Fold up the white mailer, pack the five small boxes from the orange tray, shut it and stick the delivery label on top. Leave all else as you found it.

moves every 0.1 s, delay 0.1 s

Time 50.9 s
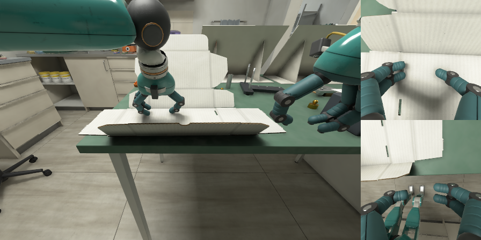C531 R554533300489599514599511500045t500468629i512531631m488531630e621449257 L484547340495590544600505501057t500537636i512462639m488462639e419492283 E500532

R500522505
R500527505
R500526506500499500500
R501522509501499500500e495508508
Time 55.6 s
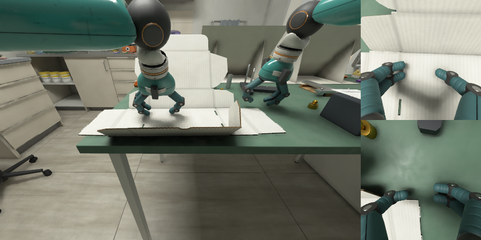C531 R567547356492598518600508502045t500469629i512531631m488531630e600473278 L485547340495590544600505501057t500536636i512462639m488462639e419492283 E500532

R496502534502500500500 Lm500497501
R486503529502500501500
R478503517
R475503508 Lt500509504
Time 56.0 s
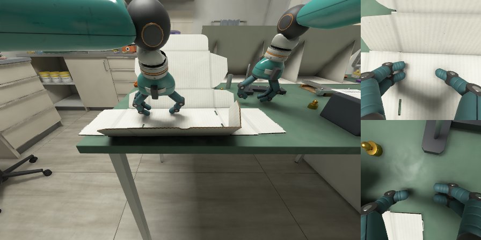C532 R565547365491598520600509502045t500469629i512531631m488531630e590476283 L485547340495590544600505501057t500537636i512462639m488462639e419492283 E500532

R475503502500500501500
R482502494e505495499
R491501487 Lm500497501
R498499480
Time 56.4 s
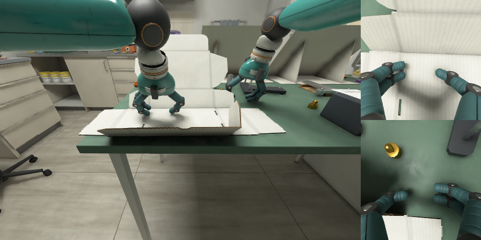C531 R555548366490597520599510502045t500469629i512531631m488531630e586476284 L484547340495590544600505501057t500537636i512462639m488462639e419492283 E500532

R500500475500500500500
R499500473501500500500t500499500 Lt500510503
R496498475503500500500
R489495479504500500500
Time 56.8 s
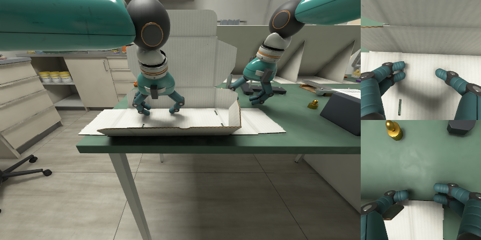C531 R554546355490597522599510501045t500469629i512531631m488531630e598472279 L484547340495590544600505501057t500537636i512462639m488462639e419492283 E500532

R484493483505500499500t500499501 Lt500509504
R479492490506500498500e501488499
R475493497506500498500
R473496503504500498500
